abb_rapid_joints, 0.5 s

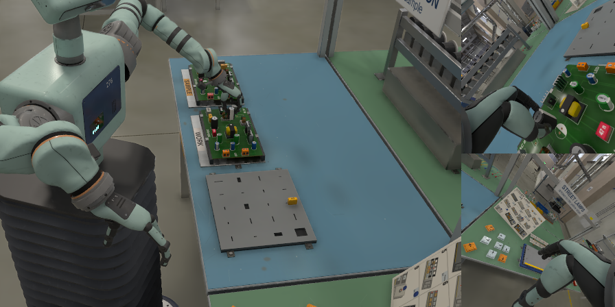R joints 54 131 -42 118 133 -62 32, 363 -434 423, 0 0 -100, 100 0 0, 81, tips 13 -10 103, 18 89 104, 3 90 105. L joints -53 80 20 115 61 -30 41, 266 531 89, 0 0 -100, -99 -16 0, 11, tips 13 -23 104, 13 -56 105, 5 -37 56. Torso joints 311. Base. Camera 635 -942 1040, -19 78 -60, 96 27 4
T_ROB_R: MoveAbsJ [54.0,131.0,-41.6,117.9,132.8,-62.2,32.3], vmax, fine, tool0;
T_ROB_R: g_MoveTo 80.6;
T_ROB_R: Set_thumb [12.6,-10.3,103.3];
T_ROB_R: Set_index [17.8,89.0,104.3];
T_ROB_R: Set_middle [3.4,89.6,105.3];
T_ROB_L: MoveAbsJ [-52.9,79.6,20.0,114.6,61.3,-29.9,40.5], vmax, fine, tool0;
T_ROB_L: g_MoveTo 10.9;
T_ROB_L: Set_thumb [12.9,-22.6,104.3];
T_ROB_L: Set_index [13.1,-55.6,105.2];
T_ROB_L: Set_middle [5.4,-36.8,55.5];
Set_torso [310.5];
Set_base [0.0,0.0,0.0];

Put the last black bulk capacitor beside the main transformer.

T_ROB_R: MoveAbsJ [53.9,131.0,-41.8,118.1,132.5,-61.9,32.4], vmax, fine, tool0;
T_ROB_L: MoveAbsJ [-47.9,76.8,13.5,111.5,58.0,-28.6,39.2], vmax, fine, tool0;
T_ROB_L: g_MoveTo 0.0;
T_ROB_L: Set_thumb [13.5,-29.9,102.6];
T_ROB_L: Set_index [13.9,-48.8,103.5];
T_ROB_L: Set_middle [5.4,-36.8,55.4];
Set_torso [312.0];
Set_base [0.0,-0.2,0.0];
